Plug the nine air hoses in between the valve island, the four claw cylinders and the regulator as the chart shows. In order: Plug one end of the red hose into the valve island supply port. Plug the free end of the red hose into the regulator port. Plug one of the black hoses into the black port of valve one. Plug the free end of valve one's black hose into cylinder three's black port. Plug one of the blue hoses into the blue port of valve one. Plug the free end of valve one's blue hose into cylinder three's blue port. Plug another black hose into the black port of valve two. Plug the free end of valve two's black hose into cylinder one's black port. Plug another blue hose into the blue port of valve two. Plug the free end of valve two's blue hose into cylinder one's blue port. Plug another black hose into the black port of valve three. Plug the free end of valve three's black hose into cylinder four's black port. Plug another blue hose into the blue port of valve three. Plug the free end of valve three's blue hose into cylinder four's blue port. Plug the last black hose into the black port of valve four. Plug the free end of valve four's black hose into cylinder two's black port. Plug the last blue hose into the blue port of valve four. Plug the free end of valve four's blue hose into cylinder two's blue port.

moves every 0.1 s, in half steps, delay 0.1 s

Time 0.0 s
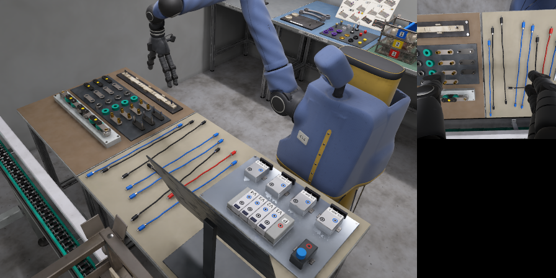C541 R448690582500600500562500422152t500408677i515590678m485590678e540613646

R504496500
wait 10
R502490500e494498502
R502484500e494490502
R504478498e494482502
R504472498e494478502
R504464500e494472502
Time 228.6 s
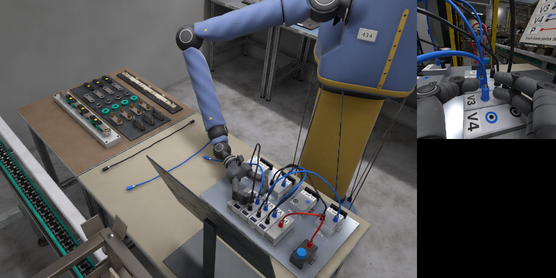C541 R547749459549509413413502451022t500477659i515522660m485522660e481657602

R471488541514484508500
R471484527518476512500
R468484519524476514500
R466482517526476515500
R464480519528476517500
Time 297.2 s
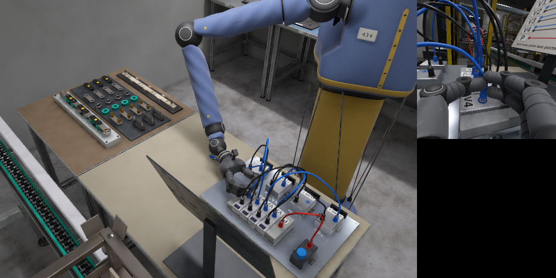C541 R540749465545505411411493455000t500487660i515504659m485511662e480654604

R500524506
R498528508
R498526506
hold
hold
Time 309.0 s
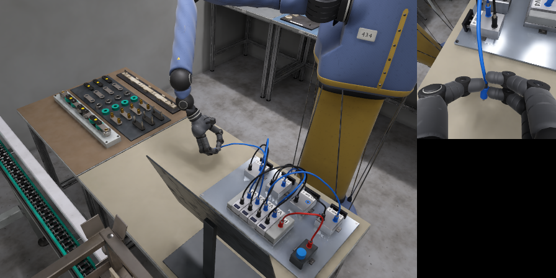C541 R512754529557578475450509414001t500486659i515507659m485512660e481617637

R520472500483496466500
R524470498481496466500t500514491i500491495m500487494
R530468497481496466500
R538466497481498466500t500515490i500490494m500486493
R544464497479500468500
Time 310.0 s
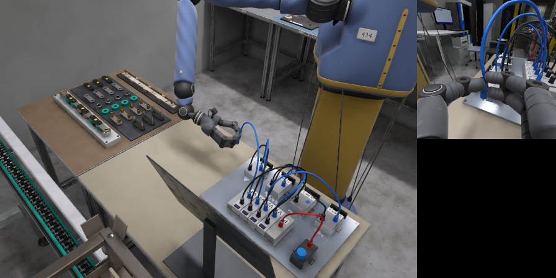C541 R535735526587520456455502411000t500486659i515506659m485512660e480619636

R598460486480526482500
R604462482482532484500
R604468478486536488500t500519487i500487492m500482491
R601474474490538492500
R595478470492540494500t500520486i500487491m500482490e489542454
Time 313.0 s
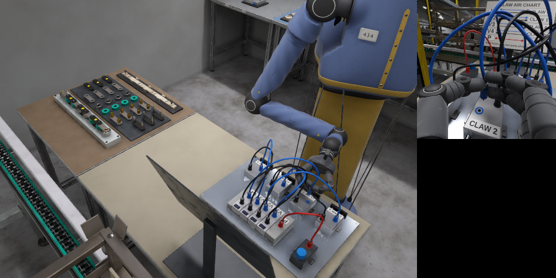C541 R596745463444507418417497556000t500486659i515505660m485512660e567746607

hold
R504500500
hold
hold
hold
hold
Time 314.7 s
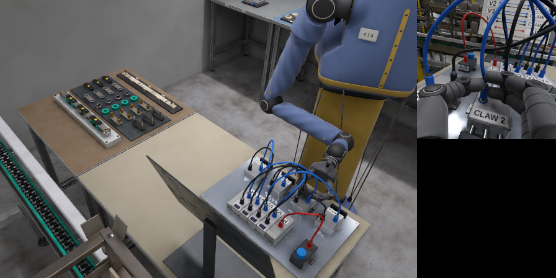C541 R597752462442513419418492557000t500487659i515506660m485512660e583749617

R500522504502498500500e516500524
R500524504e514500524
R498522506e514500522
R498524506e506498516
R498524506502500502500
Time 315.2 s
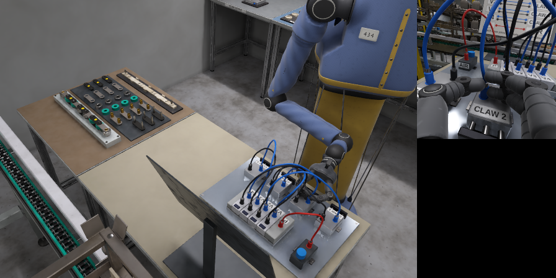C541 R597754462443514419418493557000t500486659i515506660m485511660e588749621

hold
hold
R502508502e518500516
R504494500e540502523
R502492500e528502517
Re506498506
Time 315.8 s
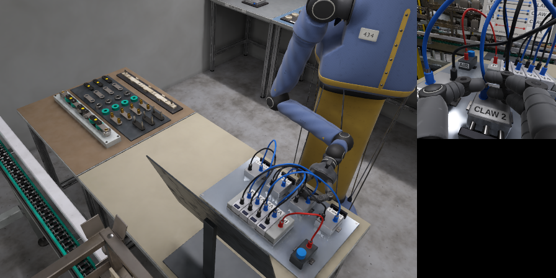C541 R597754462443515419418492557000t500486659i515506660m485512660e594750625

hold
hold
Rt500521485i500486490
Rt500515490i500493493m500488493
Rt500501496i500506498m500500498
Rt500492500i500515500m500509500
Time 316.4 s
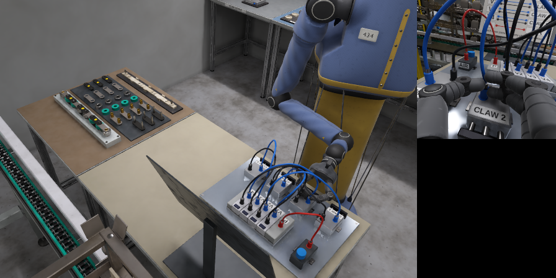C541 R597753462443514419418491557000t500486659i515507660m485511660e594750625

Rt500490500i500515500m500511500
Rt500490501i500511500m500511500
Rt500496500i500504500m500505500
Rm500501500
hold
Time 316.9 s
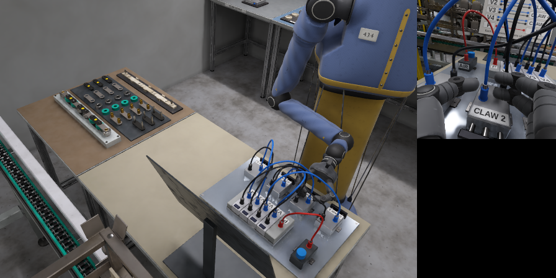C541 R597753462443514419418491557025t500476659i515522660m485523660e594750625

Rt500501500
R506498504
R518494520
R527490539
R525486543498490500500
R517480538494480500500e421472548
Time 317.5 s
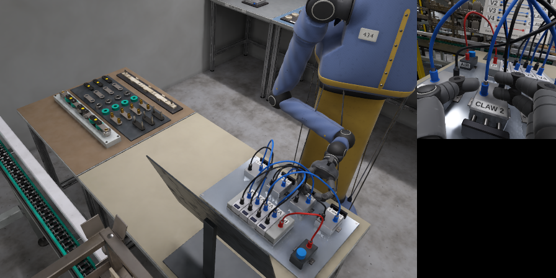C541 R601752467444514419417491556023t500477659i515522660m485522660e594748631

R503472538494472500500e385458556
R493464542496468498500e381446570
R495456558502470494500
R503452572510474490500
R512458574516482486500e440438579
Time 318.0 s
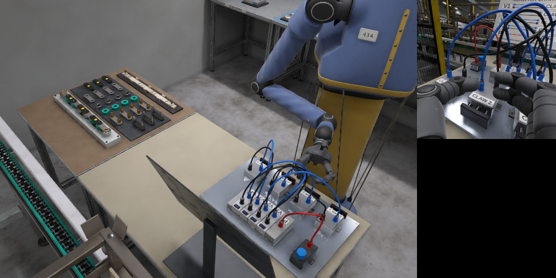C541 R601743480466515407406495533023t500477659i515522660m485522660e565734650

R521468570520490486500
R523480556520494490500
R517494540516496494500
R508500520
hold
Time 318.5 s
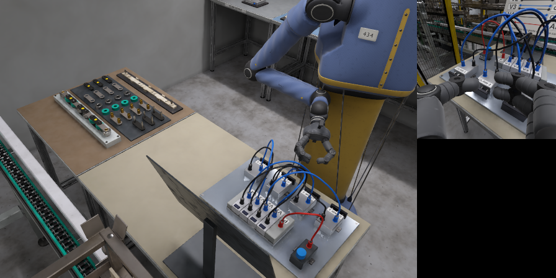C541 R606738495476533409403500525023t500477659i515522660m485522660e564727661

R502498498
hold
hold
hold
R502500500
R500500500
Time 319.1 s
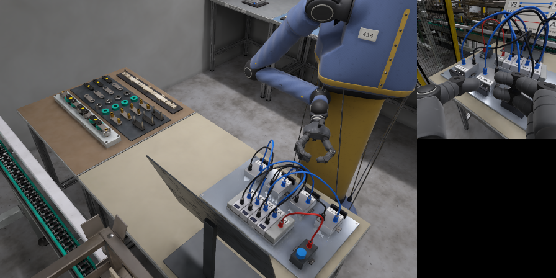C541 R606738496476533409403500525023t500477659i515522660m485522660e564727662

hold
hold
hold
hold
hold
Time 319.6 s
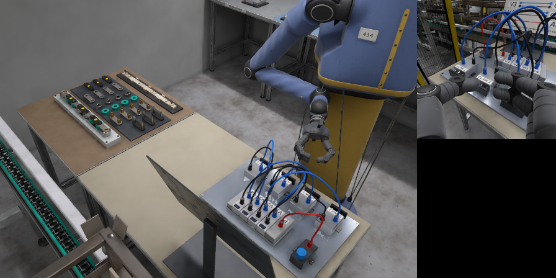C541 R606738496476533409403500525023t500477659i515522660m485522660e564727662

hold
hold
hold
hold
hold
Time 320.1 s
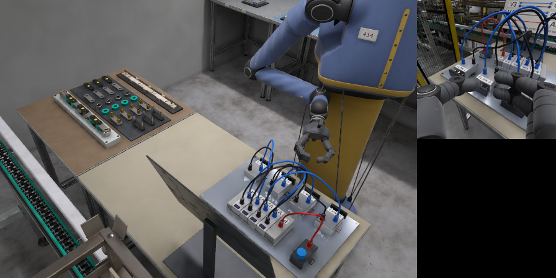C541 R606738496476533409403500525023t500477659i515522660m485522660e564727662

done
